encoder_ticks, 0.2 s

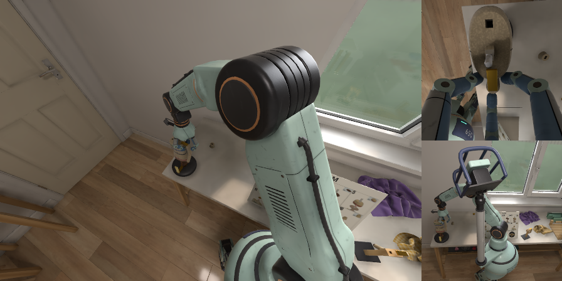R joints -31 31 92 -3 54 97, 448 271 240, -3 -1 -100, 43 -90 -1, 33, tips 0 -23 147, 21 12 147, -22 13 147. Torso joints 304. Base. Camera 45 202 790, 61 -6 -79, -10 -99 0
1698,2399,3098,2015,2662,3148,33,0,-23,147,21,12,147,-22,13,147,304,0,0,2048

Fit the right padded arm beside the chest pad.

1698,2399,3097,2015,2662,3148,33,0,-24,147,22,12,147,-22,13,146,304,0,0,2048
